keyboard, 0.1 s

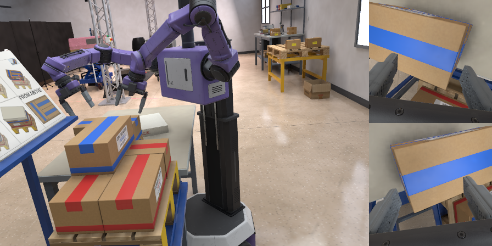R -482 305 1213, 39 92 -3, 92 -39 -6, 94. L -270 306 1197, -39 92 3, 92 39 -7, 94. Base. Camera 565, -3 32 95, 100 9 0

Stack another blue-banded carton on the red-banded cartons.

R> d1 f4 L> a1 f3 s1
